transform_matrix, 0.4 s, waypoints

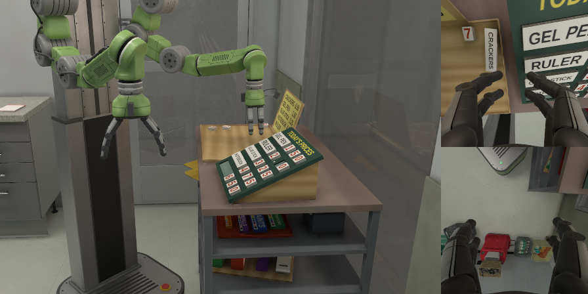R 494 -230 210, 0 0 -100, 61 80 0, 126, tips 18 -74 147, 18 74 147, -18 74 147, -18 -74 147. L 441 336 140, 4 4 -100, 66 -75 0, 40, tips 18 28 147, 18 -28 147, -18 -27 146, -18 27 146. Base. Camera 1356 -819 565, -65 69 -32, 73 69 1
right matrix: -0.796 0.606 -0.002 0.494 0.606 0.796 0.000 -0.230 0.001 -0.001 -1.000 0.210; gripper: 0.126; thumb: 0.018 -0.074 0.147; index: 0.018 0.074 0.147; middle: -0.018 0.074 0.147; ring: -0.018 -0.074 0.147
left matrix: 0.752 0.658 0.043 0.441 0.657 -0.753 0.042 0.336 0.060 -0.003 -0.998 0.140; gripper: 0.040; thumb: 0.018 0.028 0.147; index: 0.018 -0.028 0.147; middle: -0.018 -0.027 0.146; ring: -0.018 0.027 0.146
base: 0.000 0.000 0.000

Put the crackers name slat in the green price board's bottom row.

right matrix: -0.801 0.598 -0.001 0.494 0.598 0.801 0.003 -0.229 0.003 0.002 -1.000 0.210
left matrix: 0.758 0.652 0.032 0.414 0.651 -0.758 0.046 0.420 0.055 -0.014 -0.998 0.107; index: 0.018 -0.028 0.146
base: 0.000 -0.001 0.000
